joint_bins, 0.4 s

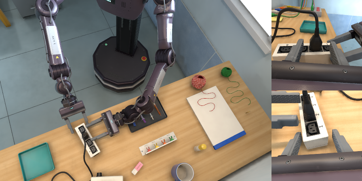R joints 88 6 -117 49 -6 7 104, 774 82 33, 61 61 -50, 71 -71 0, 66. L joints 47 26 -28 54 -38 16 -150, 779 147 71, 71 -70 -10, -70 -71 -1, 56. Torso joints 595. Camera 896 320 995, -39 -6 -92, -35 93 9

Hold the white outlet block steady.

128 128 128 127 128 128 128 152 119 145 140 163 120 116 147 130 128
